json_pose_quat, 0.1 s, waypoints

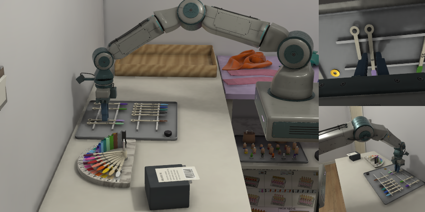R 731 -12 31, 0 0 -100, 2 -100 0, 17. Base. Camera 434 1792 806, 5 -93 -37, -100 -5 0
{"arm": {"position": [0.731, -0.012, 0.031], "rotation": [0.001, 1.000, 0.008, -0.002], "gripper": 0.017}, "base": [0.000, 0.000, 0.000]}

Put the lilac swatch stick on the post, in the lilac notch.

{"arm": {"position": [0.731, -0.012, 0.025], "rotation": [0.001, 1.000, 0.000, -0.001]}}
